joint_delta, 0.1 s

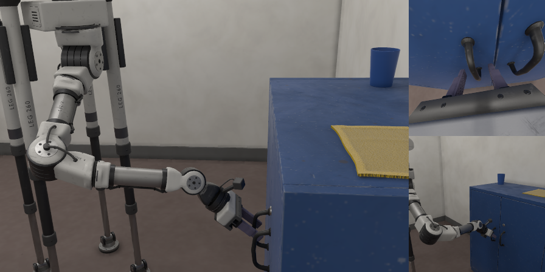R joints 48 60 -108 101 -141 32 24, 784 212 558, 51 57 -64, 74 -67 0, 51. Torso joints 492. Camera 1431 -447 1171, -75 57 -35, 61 79 -3

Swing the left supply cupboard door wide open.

R495497502492498498499500
